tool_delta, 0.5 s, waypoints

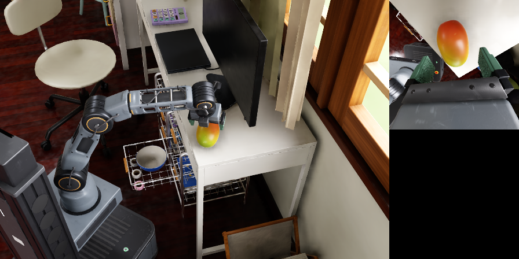R 42 1044 1059, 9 93 34, 97 -1 -23, 94. Camera 1911, 0 71 70, 100 0 0

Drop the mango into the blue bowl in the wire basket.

R523501503503458498500
